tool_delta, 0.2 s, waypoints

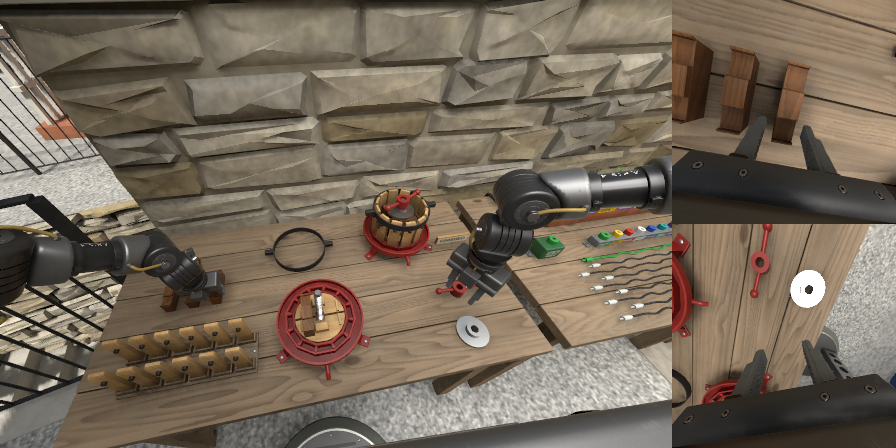R 306 564 308, -1 100 -1, 65 0 -76, 50. L -387 726 392, -5 97 25, 98 0 18, 48. Base. Camera 775, 0 73 69, 100 0 0

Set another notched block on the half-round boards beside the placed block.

R500500500 L496500515500501500500 B500500500
